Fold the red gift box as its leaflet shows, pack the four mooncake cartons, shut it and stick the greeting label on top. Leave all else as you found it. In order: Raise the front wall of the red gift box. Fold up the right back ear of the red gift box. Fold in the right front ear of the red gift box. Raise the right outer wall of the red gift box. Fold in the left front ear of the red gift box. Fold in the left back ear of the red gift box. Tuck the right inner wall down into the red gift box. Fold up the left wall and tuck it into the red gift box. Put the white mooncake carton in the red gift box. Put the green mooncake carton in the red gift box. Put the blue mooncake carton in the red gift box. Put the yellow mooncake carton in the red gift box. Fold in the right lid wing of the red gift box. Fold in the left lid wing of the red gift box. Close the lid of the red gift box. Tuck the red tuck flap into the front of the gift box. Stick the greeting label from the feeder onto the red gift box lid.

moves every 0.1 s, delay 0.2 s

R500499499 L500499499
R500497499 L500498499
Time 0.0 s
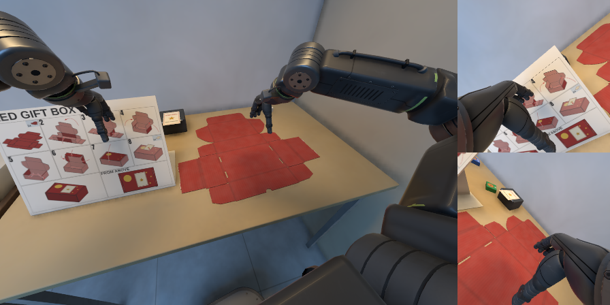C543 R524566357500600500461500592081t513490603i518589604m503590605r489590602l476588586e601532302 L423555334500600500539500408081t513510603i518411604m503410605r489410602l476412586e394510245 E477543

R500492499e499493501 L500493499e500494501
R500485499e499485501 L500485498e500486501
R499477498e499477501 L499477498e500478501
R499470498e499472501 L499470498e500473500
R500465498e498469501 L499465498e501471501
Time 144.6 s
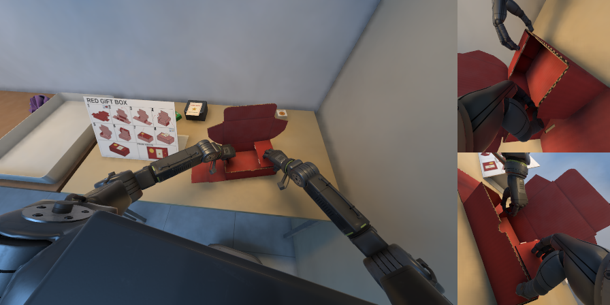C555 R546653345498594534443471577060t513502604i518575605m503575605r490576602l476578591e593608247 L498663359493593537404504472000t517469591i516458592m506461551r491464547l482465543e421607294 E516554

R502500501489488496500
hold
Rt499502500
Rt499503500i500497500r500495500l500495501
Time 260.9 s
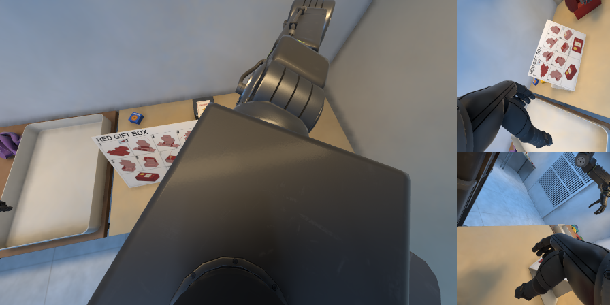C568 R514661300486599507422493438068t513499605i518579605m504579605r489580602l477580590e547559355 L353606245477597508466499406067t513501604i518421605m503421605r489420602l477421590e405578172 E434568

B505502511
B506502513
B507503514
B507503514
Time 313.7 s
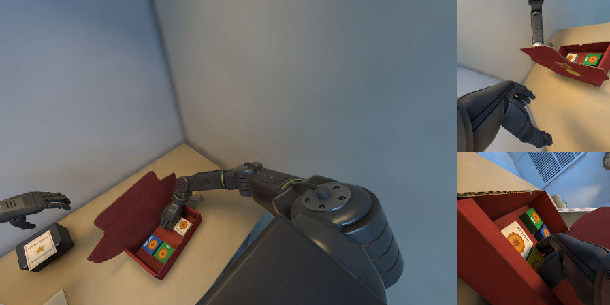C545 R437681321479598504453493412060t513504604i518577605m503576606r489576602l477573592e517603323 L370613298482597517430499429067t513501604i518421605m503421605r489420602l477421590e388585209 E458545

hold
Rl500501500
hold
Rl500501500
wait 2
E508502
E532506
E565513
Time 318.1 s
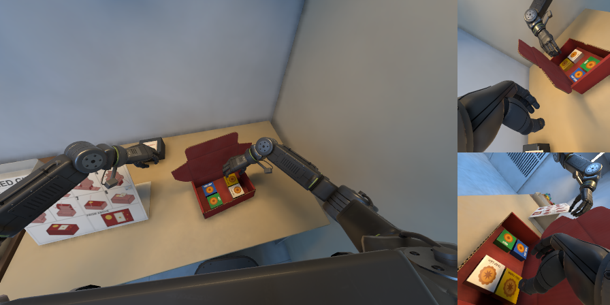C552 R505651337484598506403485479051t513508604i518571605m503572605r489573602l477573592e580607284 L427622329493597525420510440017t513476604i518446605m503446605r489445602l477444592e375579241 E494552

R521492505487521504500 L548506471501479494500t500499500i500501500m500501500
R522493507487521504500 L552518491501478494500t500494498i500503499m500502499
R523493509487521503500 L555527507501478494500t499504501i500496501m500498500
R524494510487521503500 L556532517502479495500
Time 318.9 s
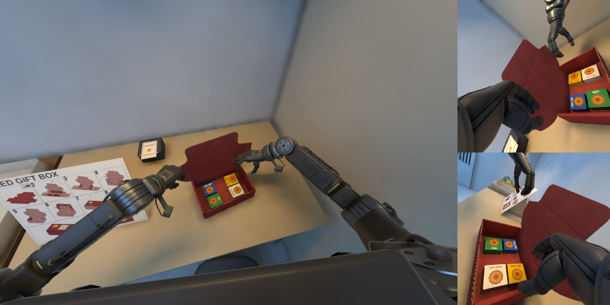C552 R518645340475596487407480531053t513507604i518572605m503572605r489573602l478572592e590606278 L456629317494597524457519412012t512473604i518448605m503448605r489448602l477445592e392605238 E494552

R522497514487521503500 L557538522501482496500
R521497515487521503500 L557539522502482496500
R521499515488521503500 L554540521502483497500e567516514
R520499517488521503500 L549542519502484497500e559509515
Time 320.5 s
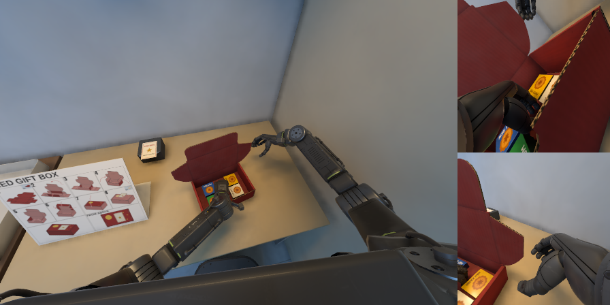C552 R532644366448582475457500590053t513507604i518572605m503572605r489573602l478572592e586603285 L493679332493597524499524403010t511470603i518448605m503448605r489448602l477445592e443626246 E494552

Lt504509503e498499504
Lt505509503
Lt505510503
Lt506511504
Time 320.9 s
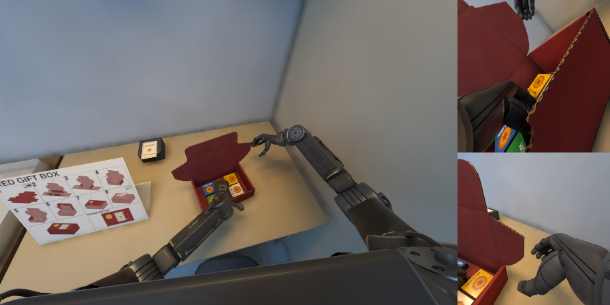C552 R532644367448582476457500590053t513507604i518572605m503572605r489573602l478572592e585603286 L493680332493597524498524403008t510468602i518448605m503448605r489448602l477445592e443626247 E494552

Lt506511504
Lt507512504
Lt507513503
R499501503 Lt508514503
Lt508515503
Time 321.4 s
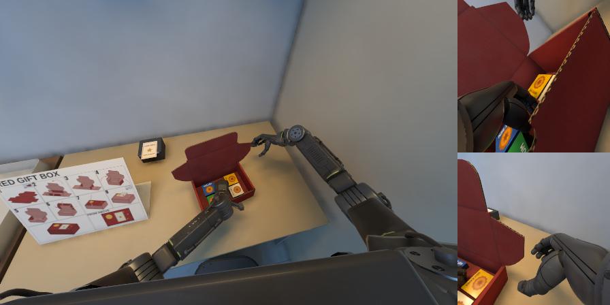C552 R532644367448582476457500590053t513507604i518572605m503572605r489573602l478572592e585603286 L493680333493597524498524403009t511469604i518448605m503448605r489448602l477445592e443626248 E494552

Lt508515503
R499501501 Lt508516503
Lt509516503
Lt509517503
hold
R495500498 Lt509518503
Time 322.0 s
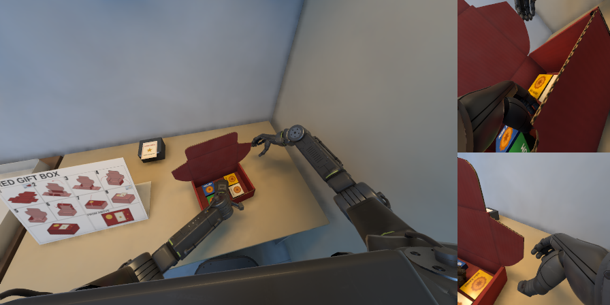C552 R531644367448582476457500590053t513507604i518572605m503572605r489573602l478572592e585603287 L493679333493597524498524403010t512470604i518448605m503448605r489448602l477445592e443626248 E494552

R485500491 Lt509519503
R482501482500502500500
R490501473500504500500 Lt510520503
R499502467501507501500
R504503463502510501500 Lt510520503
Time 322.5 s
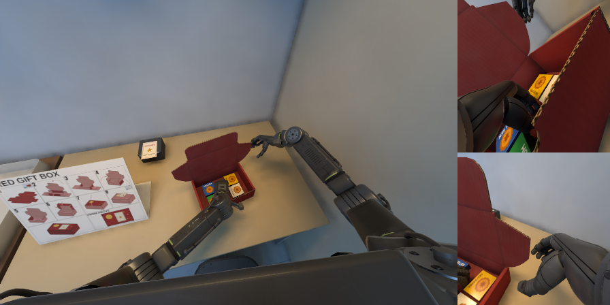C552 R528644364448582476458500591053t513507604i518572605m503572605r489573602l478572592e586604285 L493679333493597524498524403011t512471604i518448605m503448605r489448602l477445592e443626248 E494552

R502503462502509502500 Lt510521502
R497499464503503502500
R491494469504495503500
R486490475506487503500i501496500 Lt511521502
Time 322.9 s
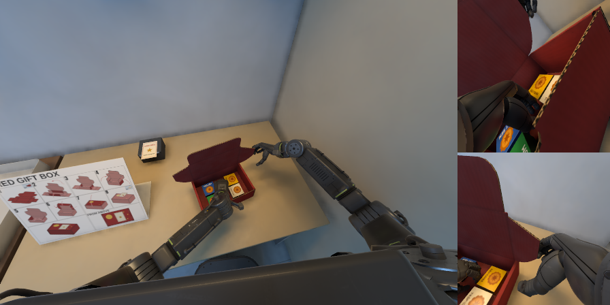C552 R528645353446582483467498594054t513507604i517574605m503573606r489573602l478572592e593606273 L493679333493597524498524403011t512472604i518448605m503448605r489448602l477445592e442626248 E494552

R480487482507483504500i501495500
R474486490509481504500
R469488497510482505500i501495501 Lt511521503
R465492503512485505500
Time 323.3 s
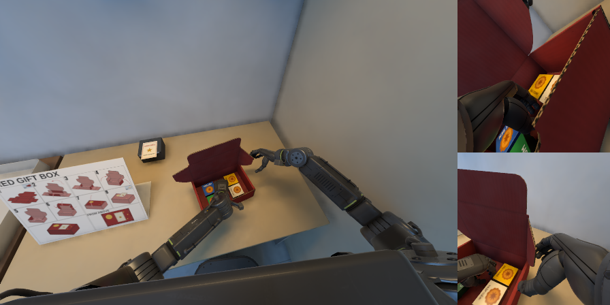C552 R525643345445582483459491591054t513507604i517574605m503572605r489573602l478572592e597606268 L493679333493597524498524403012t512472603i518448605m503448605r489448602l477445592e442626248 E494552

R464497509512488506500
R465500514512489506500i502500500
R467503520511490506500i502502500 Lt512521502
R470505524510492506500i501503500
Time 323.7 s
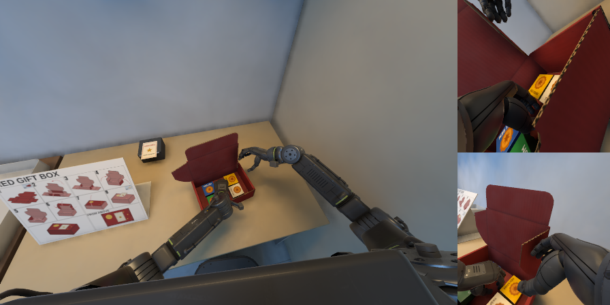C552 R514640345444581483444478580051t513507604i517568606m503572605r489573602l478572592e591609272 L493679333493597524498524403012t512472604i518448605m503448605r489448602l477445592e442626248 E494552

R475506523508494504500i500503500m501501500 Lt512522502
R484504516i499502500m501502500
Lt511521503
Rm501502500
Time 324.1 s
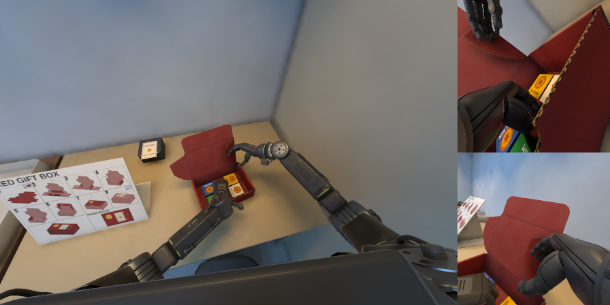C552 R505641351440579486438465571051t513507604i519571606m503570605r489572602l477573592e581612278 L493679333493597524498524403012t513472603i518448605m503448605r489448602l477445592e442626248 E494552

Rm500501500r501503500l499502499
Lt510522503
R501501500t500503500i500499500m500498500r500498500l499502499 L499509498t510526502i500496500m500496500r500496500l500497500
R510503488502499498500t500509500i500494500m500492500r500492500l500496499 L500495497t510533500i500491500m500491500r500492500l500492500
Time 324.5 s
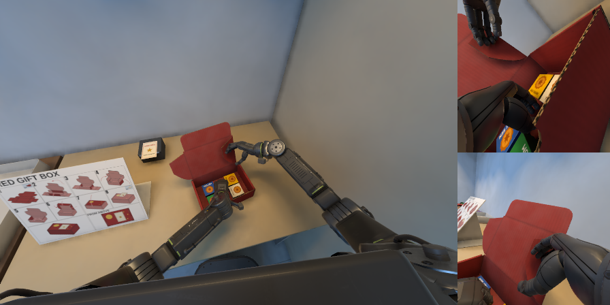C552 R503641353440579487438463569053t513507604i518572606m504572605r489570602l477572592e579612279 L493679333493597524498524403012t513472604i518448605m503448605r489448602l477445592e442626248 E494552

R521505473504499495500t500513500i500489500m500488500r500488500l500492499 L501476495t510541497i500486500m500487500r500486500l500489500
R531506460506499493500t500512500i500489500m500488500r500488500 L501458490t508546494i500484500m500484500r500484500l500485500
R534504453507499492500t500510500i500488499m499488500r500489500l499492499 L498444484t499520495r500487500
R530502447507498491500t500509500i500493499m500495500r500495500l499490500 L492441476500500498500t494491501e481500486
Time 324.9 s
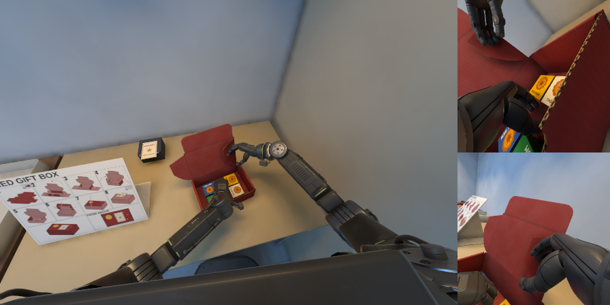C552 R505642349441580489437463568039t513514604i518566606m504564605r490564602l478567592e582612275 L493677332493597524498524403041t520493606i518439605m503440605r489440603l477438592e442626246 E494552

R522500442507498490500t500502500i500494500m500495500r500496500l500495500 L484443469500499496500t493480504l500497499e475500481
R506495439506499490500t500503500i500496500l500495500 L474454466500497490500t495482503
R489489436506500490500i500499500m500499500 L465466465500495485500
R477484434506500491500t501512496i500495498m500496498 L460477466499493480500t497496500
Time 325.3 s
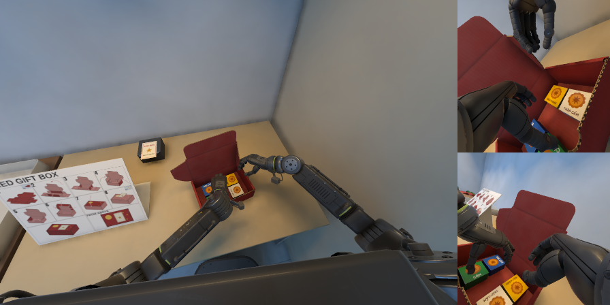C552 R515643334449586495433464565018t513524604i518555605m504554605r490554602l477557592e595609262 L491659326495597524499524403062t517503604i518428605m503428605r489427603l477427592e436627241 E494552

R471483435506501491500t500502500i500499500m500499500 L458484467499493478500
R466489445507502490500t500507498i500496499m500498499e476523462 L458488469499493477500
R462499460509503488500t501511496i500493498m500497499 L458489470500493477500
R465513490509503488500t499497501i500501500m500501500 L458490471500492477500e453472457
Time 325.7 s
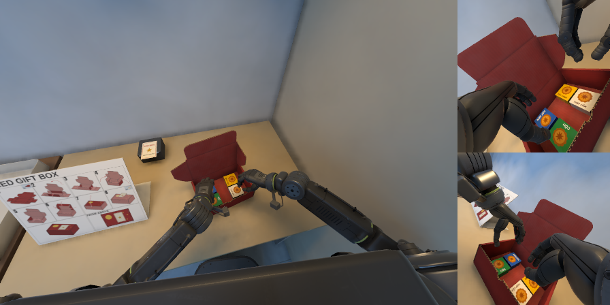C552 R511640314459591501429467562007t513531603i518551604m504551604r490553602l477555592e600609250 L480650315512596524510523403053t513494605i518428605m503428605r489427603l477426591e424625229 E494552

R471526519508503488500i500504501m500502501 L458490472500492477500
R476534540507502489500i500505502 L458491477499492477500
R478537551506501490500 L458493484499493477500
R478533555506501491500 L456496498499493477500
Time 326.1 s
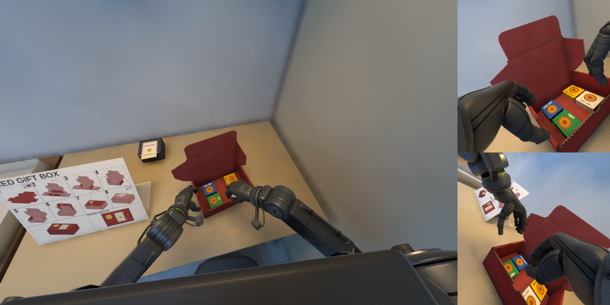C552 R500642308472595511427471562007t513531603i518550604m504551604r490553602l477555592e588618244 L467646306535590526524518405053t513494605i518428605m503428605r489427603l477426591e409617215 E494552

R478529554506501492500 L454499513499493477500
R482533542505501494500 L453501528499493478500
R488541526504501496500 L454503540499493480500
R495548512 L461502548499494486500
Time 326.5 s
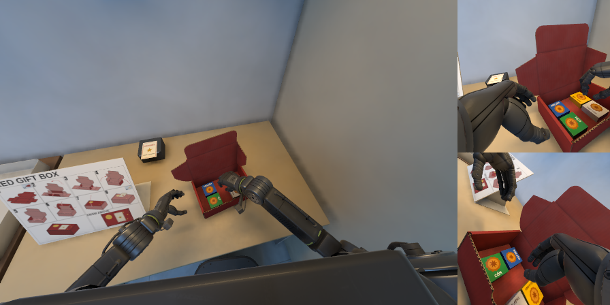C552 R493654325482597518425475561013t512527604i518552605m504552605r490553602l477555592e575623255 L454645304555579528535509407053t512494605i518428605m503428605r489427603l477426591e396605207 E494552

R500551504 L470501550500496492500
R502547500 L482500538e490497534
R503540499 L491500522
R502533499 L497500508500499500500
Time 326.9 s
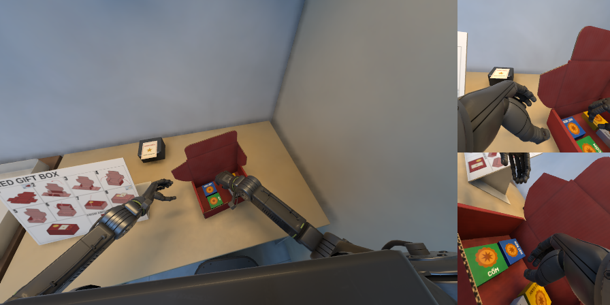C552 R490668332486597521424476561013t512527604i518552605m504552605r490553602l477555592e569624258 L442645318567568530541500409053t513494605i518428605m503428605r489427603l477426591e389601218 E494552

R502527499
R501518499
Rt501498501
Rt502495502
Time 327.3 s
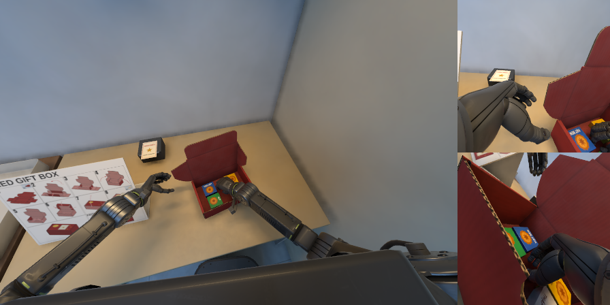C552 R490679332485597521424475561011t512528604i518552605m504552605r490553602l477555592e566624259 L439645324567567531542500409053t513494605i518428605m503428605r489427603l477426591e387600223 E494552

Rt503493503
Rt503491503
Rt503490503
Rt504489504
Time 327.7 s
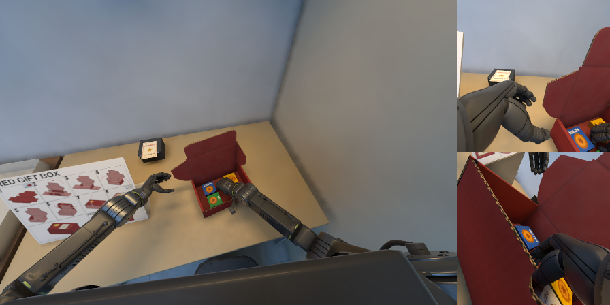C552 R490680332486597521424475561008t511532602i518552605m504552605r490553602l477555592e565624260 L439645324567567532542500409053t513494605i518428605m503428605r489427603l477426591e387600224 E494552

R500511502t504488504
Rt505488504 L499501504
R500512502499500500500t505487504 L499501505
Rt505486504
R500512501t505485504
Rt505485503
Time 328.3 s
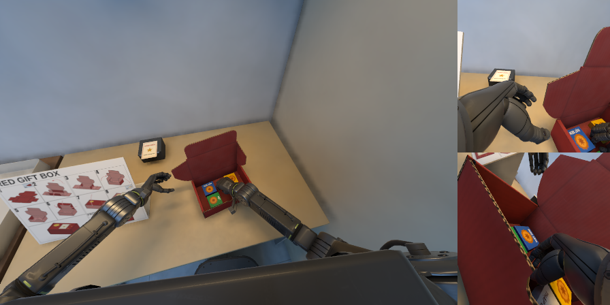C552 R490680333486597522424475561009t511531603i518552605m504552605r490553602l477555592e566624260 L439645325567567532542500409053t513494605i518428605m503428605r489427603l477426591e387600225 E494552

Rt506484503
Rt506483503
L501500502
Rt506482502 L512500503
L524500503500499500500
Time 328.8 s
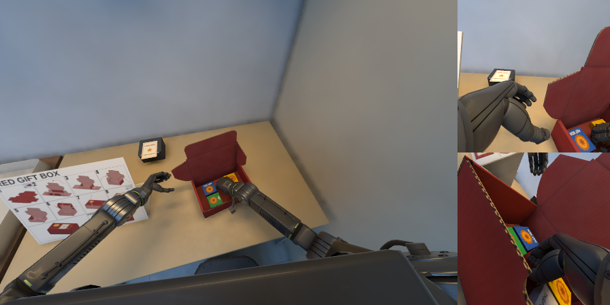C552 R490679333486597521424476561010t512530604i518552605m504552605r490553602l477555592e566624260 L439645325567567532542500409053t513494605i518428605m503428605r489427603l477426591e387600225 E494552

Rt506481502 L531501494500497500500
L531501482501493500500
Rt507481503 L530502474501489501500
L531502473502487501500
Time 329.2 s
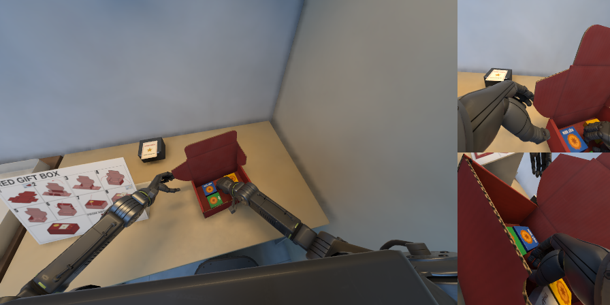C552 R490679333486597521424476561011t512529603i518552605m504552605r490553602l477555592e566624260 L446645324567567533544500410053t513494605i518428605m503428605r489427603l477426591e391605224 E494552

Rt507480503 L532498479503495503500
L532493487503506505500
Rt507480504 L531489499504515508500i500504501
L529486511505520510500e480495535
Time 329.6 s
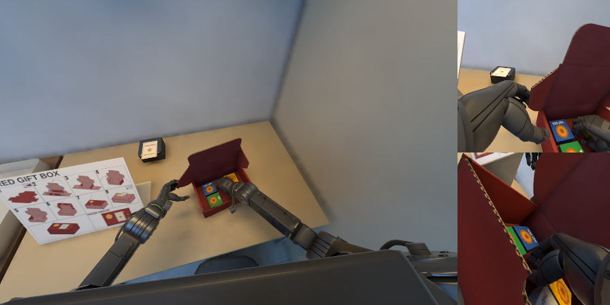C552 R490679333486597521424475561011t512528603i518552605m504552605r490553602l477555592e566624261 L455645316562567541552503415055t512494605i517425605m503427605r489427603l477426591e406614212 E494552

L527488523507519513500i501505501e485499543
L525492531509516516500i502505500e495504545
L520497537511513516500e503506543
Rt508480502 L514501540512511516500e505506541
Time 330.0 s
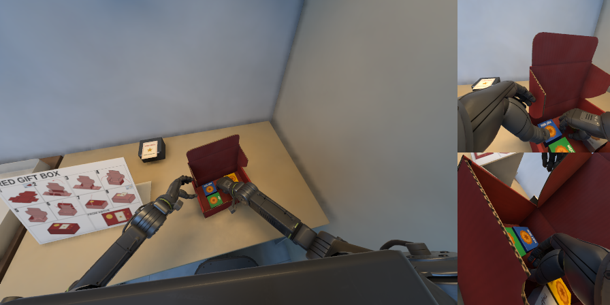C552 R490679333486597521424475561011t512528604i518552605m504552605r490553602l477555592e566624261 L465642319560573533534514407053t513494605i516428606m503428605r489427603l477426591e404615219 E494552

Rt508479502 L507505542511510514500
L500507541510508512500i501498500
L498506531507506508500i500497500m501498500
hold
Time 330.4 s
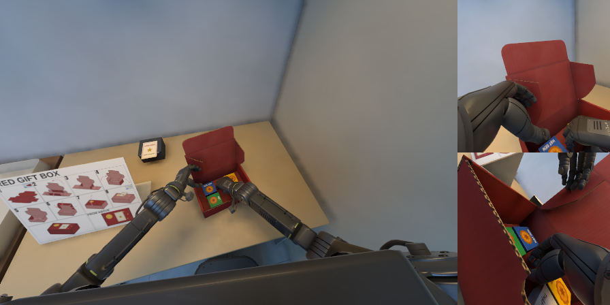C552 R490679333486597521424475561011t512529604i518552605m504552605r490553602l477555592e565624261 L468642331551578536519531407051t513494605i518431606m503430605r489427603l477426591e405616233 E494552

L499502509i499498500m501498500
Rt508478502 Lm500499500
Lr500497499l500499500
hold
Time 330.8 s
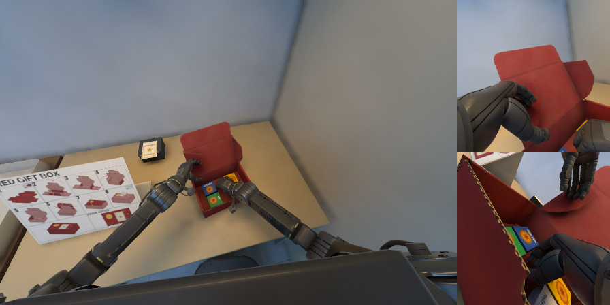C552 R490679333486597521424475561011t513529604i518552605m504552605r490553602l477555592e566624261 L468643337548579538513536408053t513494605i518428606m504428605r489430602l477427592e405616239 E494552

Rt508478502 L500501502l500498500
Lm500501500r500496500e497498502
Le493494505
Rt508478502 Ll500497499e489491509
hold
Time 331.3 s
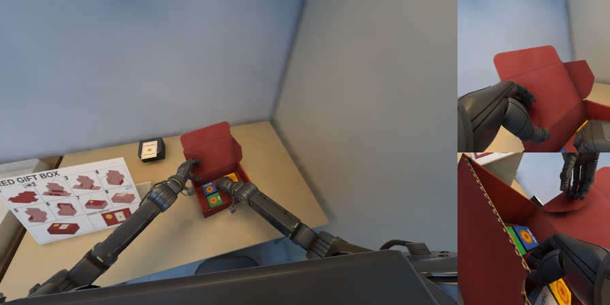C552 R490679333486597521424475561011t513528603i518552605m504552605r490553602l477555592e566624261 L468643337548579538513536408053t513494605i518428606m504428605r489429602l477428592e405616239 E494552

Lr501497500l500497499
hold
Lr500497501l500496499
Rt508478504
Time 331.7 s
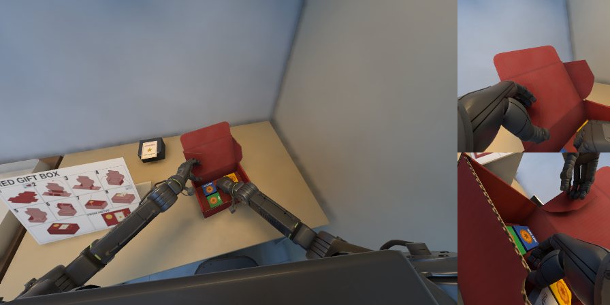C552 R490680333486597521424475561012t513528602i518552605m504552605r490553602l477555592e565624260 L468643337548579538513536408053t513494605i518428606m504428605r490428602l477427592e403614240 E494552

Ll499496499
Rt507478504
R501507497 L501501496500500501500t500496500i500503500m500504500r500502500l499502500
R502492494t507478503 L505501480499501504500t500491500i500509500m500509500r500509500l500509500e497499487
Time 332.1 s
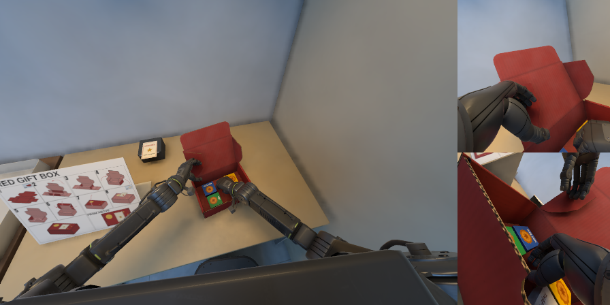C552 R490679333486597521424475561012t513528603i518552605m504552605r490553602l477555592e565624261 L468643337548579538513536408053t513494605i518428606m504428605r490427603l477426592e402614241 E494552

R505474489500500500500 L509501462499501507500t500488500i500511500m500512500r500511500l500511500e496499477
R510457482502500502500t505481502 L512500448498501510500t500489500i500512500m500512500r499512500l500510500
R515446476505500505500t498502500 L513501440498502511500t500490500i500512500m500511500r500513499l500510500
R520445468507500509500t494515499 L508505438498503510500t500491500i500506500m500505500r500506499l500509500
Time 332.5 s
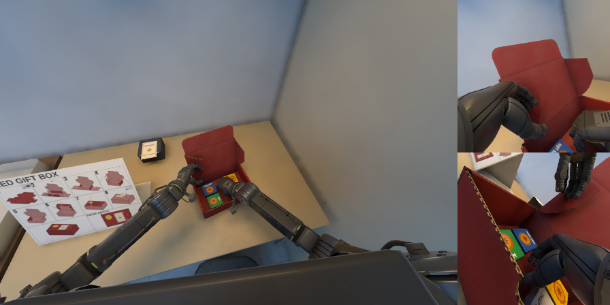C553 R491675330486597520424476561029t519510606i518552605m504552605r490553602l477555592e567624257 L470644329545581537511536407034t513485605i518437606m504439605r490436603l477435592e402614236 E494552

R520451463509501512500t494517498 L499513439499506509500t500496500i500505500m500504500r500506500l500504500
R510464457511503514500t496512498 L485523444500509507500t500496500r500503500l500503500
R499477453513506516500 L473528448501512505500t500496499i500505499m500502500
R489489451514508517500 L461524451502514503500t500499500i500501500m500501500e464458465
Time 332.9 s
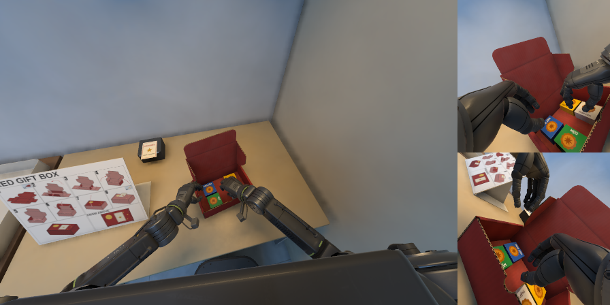C552 R496659321477593528428464559017t514522605i518552605m504552605r490553602l477555592e577623247 L470646311537586535503536407017t513476605i518446606m504446605r490445602l477444592e400613224 E494552

R485496451514509517500 L457510460502516503500t500499500e460451476
R483502451514510517500 L464485482502517503500i500499500e456447503
R484507454513510517500 L475463507503518503500e455445530
R484518462512509515500 L485450528503517503500e460448549
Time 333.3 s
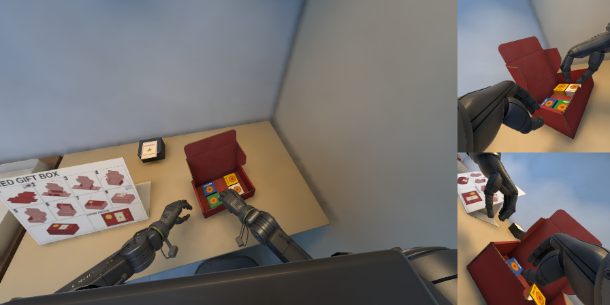C552 R493654306464582544441443557014t513526604i518552605m504552605r490553602l477555592e576622225 L459652296538587531487538409013t513474605i518448606m504448605r490447602l477445592e390601213 E494552

R485526473509507513500 L491449538503516502500
R488530489506505508500 L492458543503516502500
R491531501 L491469544504516502500
R494525507 L489478545505516502500
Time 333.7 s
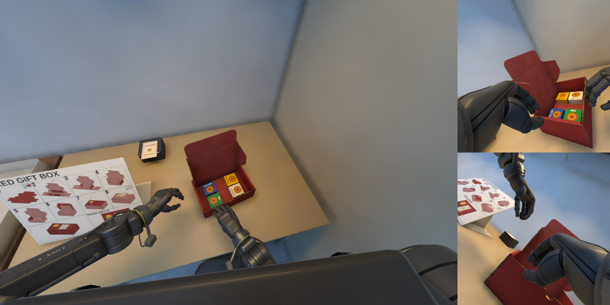C552 R487659295456569557457428554014t513526604i518552605m504552605r490553602l477555592e564619207 L454637304541587526468541414013t513474605i518448605m504448605r490447602l477445592e377584225 E494552

R497516506 L488486544506516502500
L486491545507515501500
L486495548508516501500
L485496553509518501500
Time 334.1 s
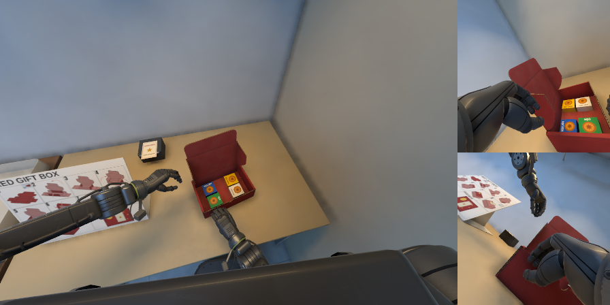C552 R485667297456567559459426553014t513526604i518552605m504552605r490553602l477555592e559621210 L451631318544587523452544424013t513474605i518448605m504448605r490447602l477445592e373574240 E494552

L495497553510517499500
L510498548511513496500
L527499540511508492500
L538500533511504489500
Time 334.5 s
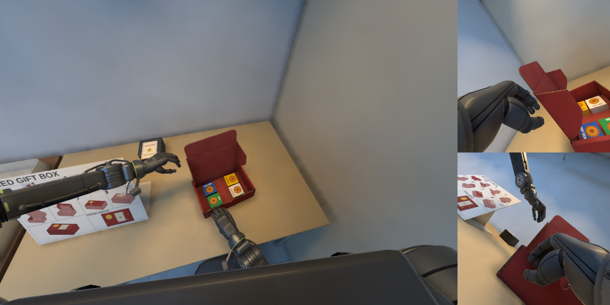C552 R485667297456567559459426554014t513526604i518552605m504552605r490553602l477555592e559621210 L448630334549584523440552439013t513474605i518448605m504448605r490447602l477445592e376566258 E494552

L534500523509501489500
L523500513
hold
hold
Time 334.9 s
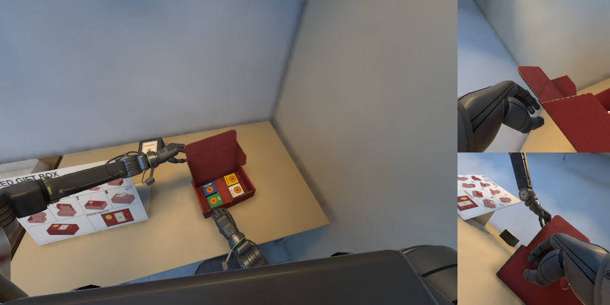C552 R485667296456567559459426554014t513526604i518552605m504552605r490553602l477555592e559621210 L458630345559575528443564449013t513474605i518448605m504448605r490447602l477445592e383574268 E494552

hold
hold
hold
hold
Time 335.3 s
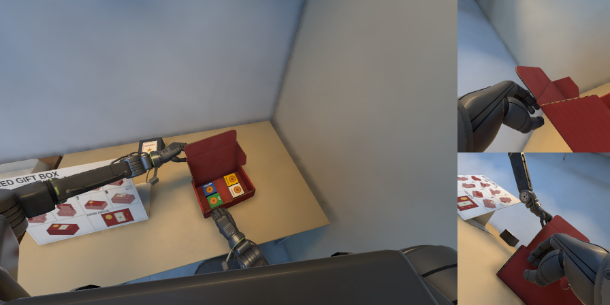C552 R485667297456567559459426554014t513526604i518552605m504552605r490553602l477555592e559621210 L459630346561574530445566449013t513474605i518448605m504448605r490447602l477445592e385577269 E494552

R502499498 L502498497
R502499497 L503498496
hold
hold
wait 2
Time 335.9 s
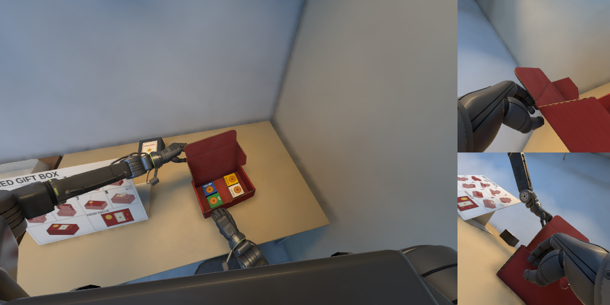C552 R485667296456567559459426554014t513526604i518552605m504552605r490553602l477555592e559621210 L460630345561574530445566449013t513474605i518448605m504448605r490447602l477445592e385577269 E494552

R500501503 L502499498
R499501506 L504498494
R499501506 L509497484501498502500
L514498473501496504500
L519499465500493507500
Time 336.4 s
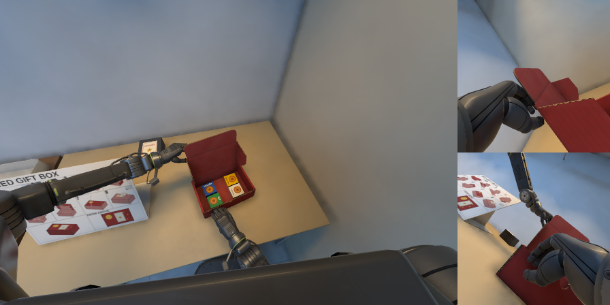C552 R485667297456567559459426554014t513526604i518552605m504552605r490553602l477555592e559621210 L460630345561574530445566449013t513474605i518448605m504448605r490447602l477445592e385577268 E494552

L522500461500491509500
L523503460500490511500
L522507460499489512500
L521512462498488512500
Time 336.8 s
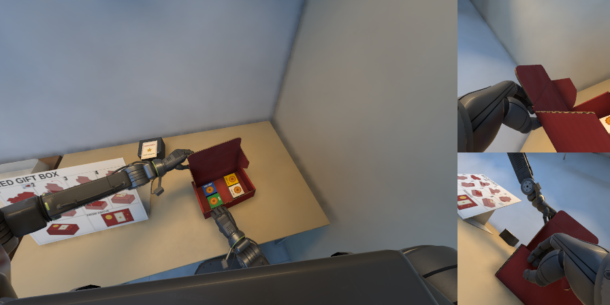C552 R485668298456567559459426554014t513526604i518552605m504552605r490553602l477555592e559621211 L465630336554577534444563446013t512474605i518448605m504448605r490447602l477445592e382581260 E494552

L519517465498487512500t502500500e522547456
Rm500502501 L519522467497487511500t504502500
Rr499503501 L519527469496486510500t507505501
Rm499507503 L519534471495486510500t509511503
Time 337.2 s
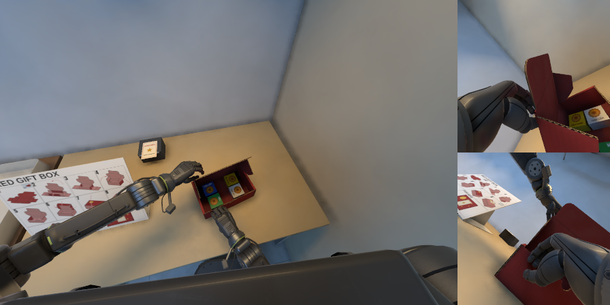C552 R485667298456567559459426553012t513526604i518552605m504549604r490551602l477555592e559621211 L471633324538584538443554438009t507469603i518448605m504448605r490447602l477445592e386596246 E494552

R499501503m499506502 L517530477496487509500t508509502
L512521483497490507500t507507502
L508512490t505506502
Rr501499500
